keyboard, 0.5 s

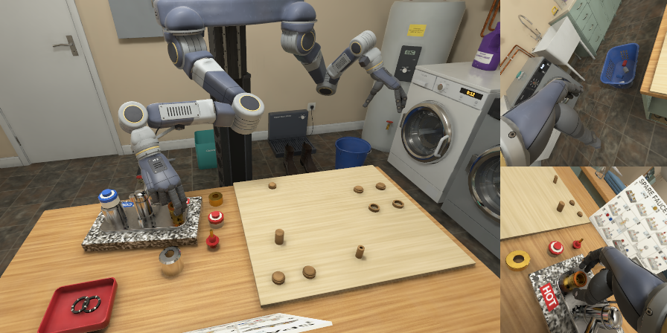R -208 462 533, 0 100 0, 62 0 -78, 42, tips 15 18 125, 24 75 126, 6 75 126, -10 41 59, -22 41 53. L 482 370 952, 0 100 0, -89 0 47, 96, tips 15 12 123, 21 -106 124, 4 -106 125, -13 -107 122, -28 -104 102. Base. Camera 539, -1 55 84, 100 2 0

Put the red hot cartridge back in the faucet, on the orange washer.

R> d33 r17 s25 z2 middle 0 0 -1 ring 0 0 5 little 1 -1 4
